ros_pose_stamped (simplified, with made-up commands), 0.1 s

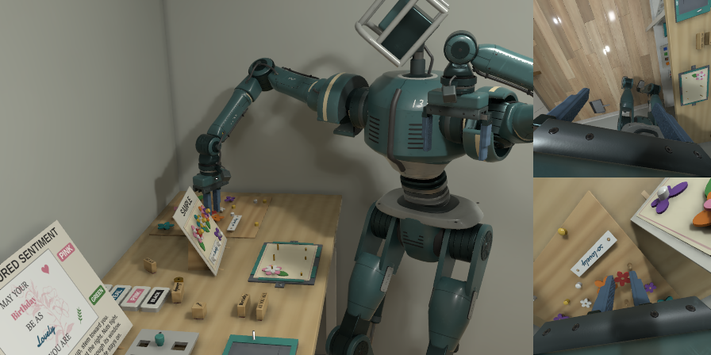R 262 -556 71, 0 -1 -100, 100 3 0, 26. L 318 239 408, 0 0 -100, 0 -100 0, 110. Base. Camera 1506 762 790, -71 -62 -33, -65 76 -4
right_pose: {position: {x: 0.2618, y: -0.5564, z: 0.0712}, orientation: {x: 0.696, y: 0.718, z: -0.005, w: 0.005}}
right_gripper: {position: 0.0262}
left_pose: {position: {x: 0.3184, y: 0.2394, z: 0.4079}, orientation: {x: 1.000, y: 0.001, z: 0.000, w: 0.000}}
left_gripper: {position: 0.1100}
base: {forward: 0.0000, left: 0.0000, turn_left: 0.000}

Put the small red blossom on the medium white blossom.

right_pose: {position: {x: 0.2609, y: -0.5024, z: 0.0703}, orientation: {x: 0.748, y: 0.663, z: -0.005, w: 0.003}}
right_gripper: {position: 0.0221}
left_pose: {position: {x: 0.3187, y: 0.2391, z: 0.4080}, orientation: {x: 1.000, y: 0.001, z: 0.000, w: 0.000}}
base: {forward: 0.0000, left: 0.0002, turn_left: 0.000}
